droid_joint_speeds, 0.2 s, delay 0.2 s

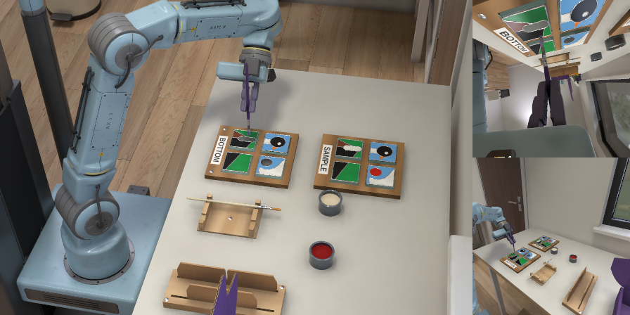R joints -45 14 -3 92 -86 136 81, 397 166 114, 1 -75 -66, 100 1 0, 6. Torso joints 200. Camera 672 -1070 1193, -17 70 -70, 98 21 -3

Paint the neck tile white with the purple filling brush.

[0.02, 0.01, 0.02, 0.05, 0.06, -0.08, 0.09, 1.00, 0.000]
